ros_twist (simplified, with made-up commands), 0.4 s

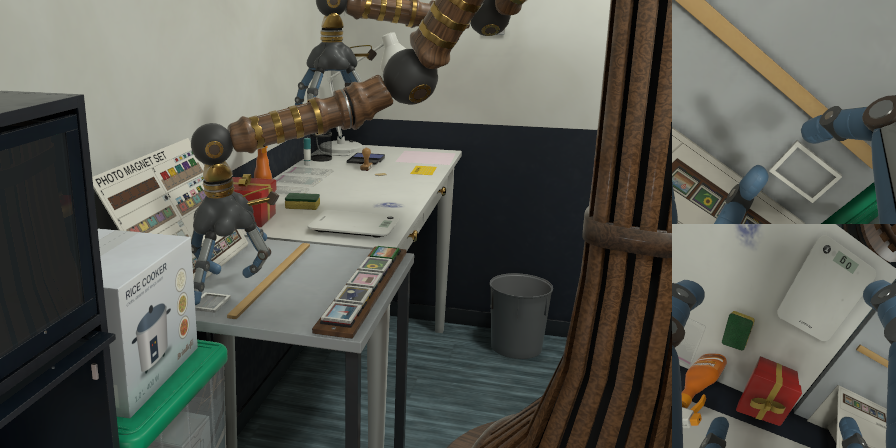R 745 -176 303, 0 0 -100, 0 100 0, 195, tips 0 -110 179, 109 0 179, 0 109 179, -109 0 179. L 629 402 50, -2 -13 -99, -98 -18 4, 53, tips 0 36 167, 146 0 158, 0 -37 166, -146 0 157. Base. Camera -343 1548 631, 50 -81 -30, -85 -53 0

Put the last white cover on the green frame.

right_twist: {linear: {x: 0.000, y: 0.001, z: 0.000}, angular: {x: 0.00, y: 0.00, z: 0.00}}
right_gripper: {position: 0.195}
right_thumb: {thumb_x: 0.000, thumb_y: 0.000, thumb_z: 0.000}
right_index: {index_x: 0.000, index_y: 0.000, index_z: 0.000}
right_middle: {middle_x: 0.000, middle_y: 0.000, middle_z: 0.000}
right_ring: {ring_x: 0.000, ring_y: 0.000, ring_z: 0.000}
left_twist: {linear: {x: -0.015, y: 0.123, z: -0.073}, angular: {x: 0.20, y: 0.09, z: 0.15}}
left_gripper: {position: 0.053}
left_thumb: {thumb_x: 0.000, thumb_y: 0.000, thumb_z: 0.000}
left_index: {index_x: 0.000, index_y: 0.000, index_z: 0.000}
left_middle: {middle_x: 0.000, middle_y: 0.000, middle_z: 0.000}
left_ring: {ring_x: 0.000, ring_y: 0.000, ring_z: 0.000}
cmd_vel: {linear: {x: 0.000, y: 0.000}, angular: {z: 0.000}}
